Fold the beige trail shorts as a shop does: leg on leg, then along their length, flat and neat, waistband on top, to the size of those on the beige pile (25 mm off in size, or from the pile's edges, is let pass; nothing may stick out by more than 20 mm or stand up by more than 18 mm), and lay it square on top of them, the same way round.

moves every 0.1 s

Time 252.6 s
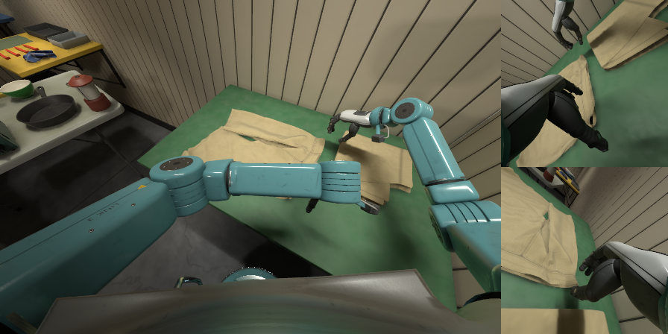C554 R582610368490598514444483581035t515521624i521572626m504572625e605581274 L544611308493600495474493404072t515512623i516394624m507456575e467568290 E496554

hold
L500500500 B501501499
B503505494
B506514483
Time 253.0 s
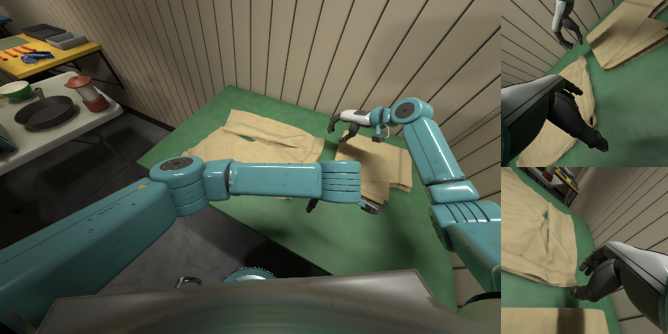C554 R581610368490598514444482581035t515521624i521572626m504572625e605581274 L544611308493600495474493404072t515512623i516394624m507456575e467568289 E496554

B510525470
B515535458
B520543449
B523550441
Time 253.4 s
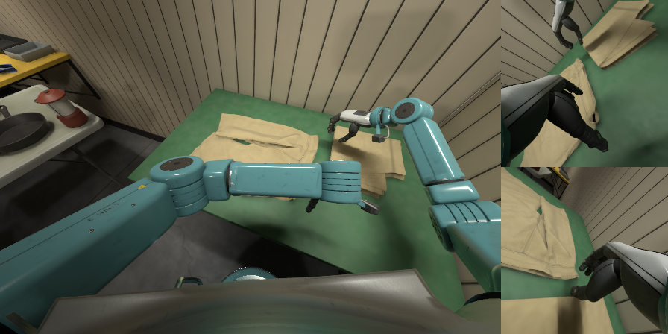C554 R582610368490598514444482581035t515521624i521572626m504572625e606581275 L544611308493600495474493404072t515512623i516394624m507456575e468568288 E496554

B525554435
B527557432
B528558430
B528557431
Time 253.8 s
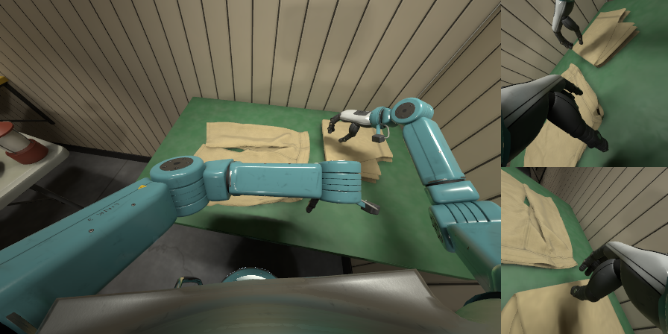C554 R582610368490598514444482581035t515521624i521572626m504572625e607581275 L544610308493600495474493404072t515512623i516394624m507456575e469568288 E496554

B526554434
B524550439
B521544446
B517537456
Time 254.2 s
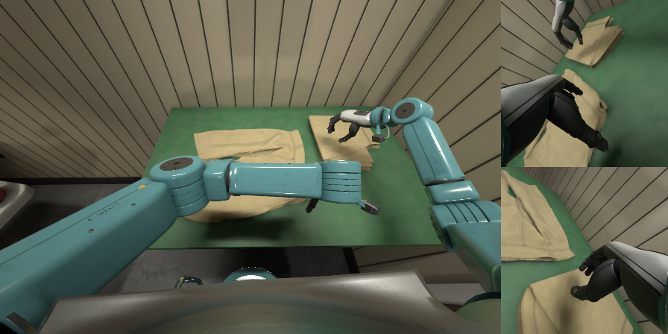C554 R582610368490598514444482581035t515521624i521572626m504572625e607581274 L544610308493600495474493404072t515512623i516394624m507456575e469568288 E496554

B512528467
L501500500 B507518478
B503508490
hold
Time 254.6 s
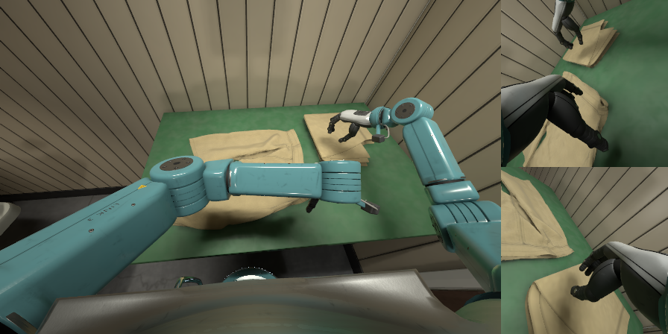C554 R582610368490598514444483581035t515521624i521572626m504572625e605581273 L544610308493600495474493404072t515512623i516394624m507456575e467568290 E496554

hold
hold
hold
R496500493499498499500t500499500i500501500m500501500 L483500498500501500500t500493502i500502501
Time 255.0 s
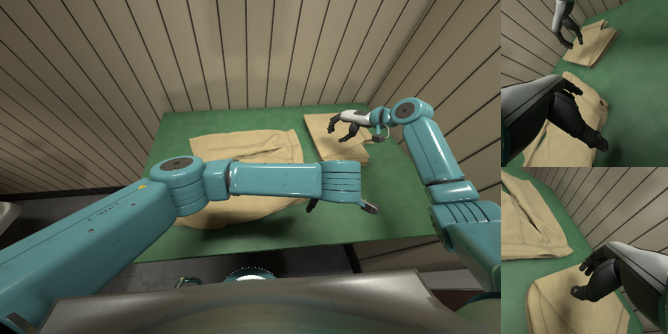C554 R581610368490598514443483581035t515521624i521572626m504572625e605581274 L543610308493600495474493404072t515512623i516394624m507456575e467568290 E496554

R492500487499497499500t500498500i500502500m500502500 L467501497500502499500t500488502i500507502
R489500484499496499500 L459501497501503499500t500484501i500511501
R489500483499496499500 L460501496501503499500i499512501
R490500483498496499500 L461501496500503500500t499491500i499512500e459503505
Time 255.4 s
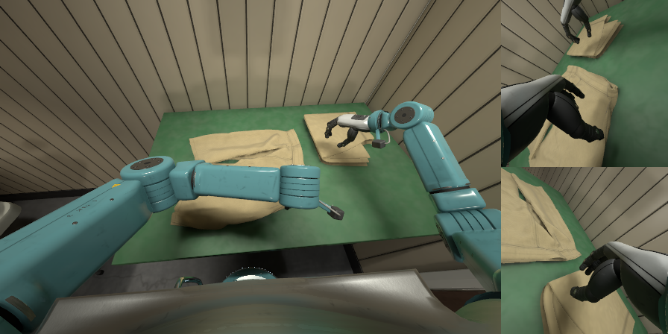C554 R577610361491599512439485578039t515520624i521574626m504574625e607583270 L527611307495600496470495405050t516496624i515407625m507456575e451571293 E496554

R490500484498496499500 L461501496500503500500t499489500i499512500e458501504
R489500484498496498500 L460501497500503500500t500492500i500512500e458501501
R489500484498496498500 L460502497500503500500i500504500e457501498
R490500484498496499500 L461501496500503499500t500497500i500505500e457499495
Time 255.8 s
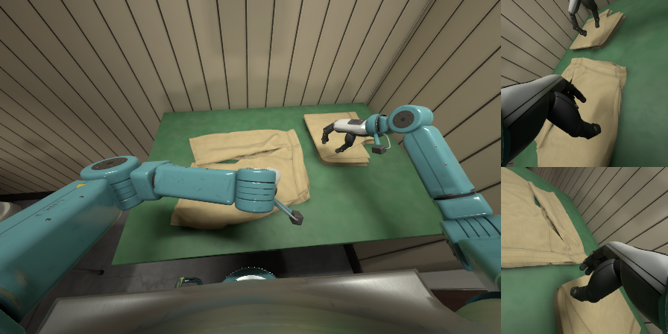C554 R573610354493599509434489574039t515520624i521574626m504574625e609583266 L510611305496600497465496406036t515488624i515418626m507456575e433572293 E496554

R490500484499496499500 L461501496500503499500t500495500i500506500m500500499
R490499484499497499500 L460501496500503500500t500501500i500502500
R490500484498497499500 L460501497500503500500t500497500i500504500
R490500484498496499500 L461501497500503499500t500501500i500499500
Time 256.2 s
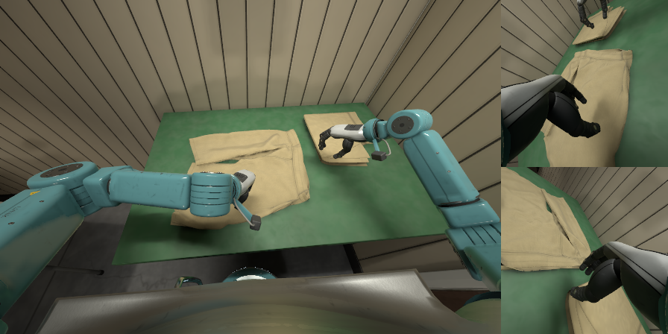C554 R569610347495600507430491571039t515520624i521574626m504574625e610584263 L493612304497600498461497408032t515486625i515422626m507456574e414571289 E496554

R489500483498496499500 L461502496500503499500i500499500e456491482
R490500483498496499500 L460501496500503500500e456488480
R490500484499496498500 L460501496501503500500e457487476
R490500484499496498500 L461501497501503499500e458485471
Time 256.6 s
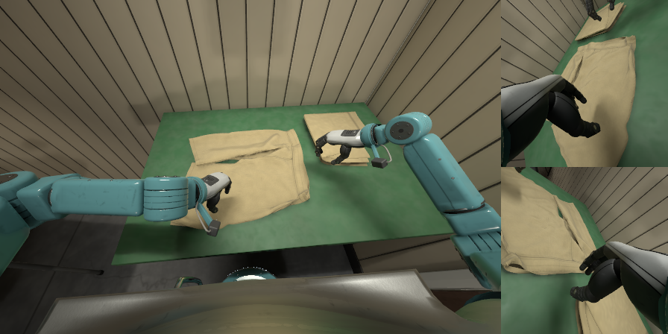C554 R564610339497600505426494567039t515520624i521574626m504574625e611584260 L476612302498600499457498410033t515486625i515421626m507456574e394567280 E496554

R490500484498496499500 L461501497500503499500
R490500484498496499500 L460501496500503499500
R490500484498496499500 L460502496500503500500
R490500484498496499500 L460502496500503500500
